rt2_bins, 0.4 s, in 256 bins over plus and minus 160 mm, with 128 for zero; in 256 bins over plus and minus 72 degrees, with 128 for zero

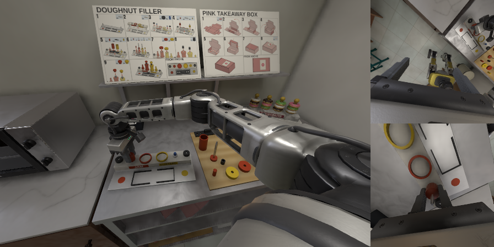R 517 -77 72, 0 0 -100, -70 71 0, 29. L 330 200 468, 0 0 -100, 0 -100 0, 110. Base. Head -38 36. Camera 109 -53 487, 64 -49 -59, -61 -79 0

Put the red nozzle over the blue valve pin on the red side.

0 128 128 128 128 128 46 254 128 128 128 128 128 128 0 128 128 128 128 128
